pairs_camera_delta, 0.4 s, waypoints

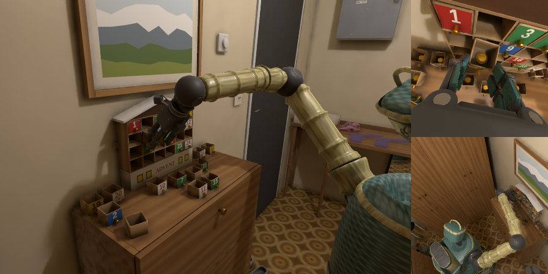R -156 6 841, -49 58 65, 69 -19 70, 49. Camera 468, 3 -95 -32

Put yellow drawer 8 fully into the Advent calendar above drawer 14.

position x=-5 y=+3 z=+2 rotation rx=-0.4 ry=-0.7 rz=-1.5 grip=-12
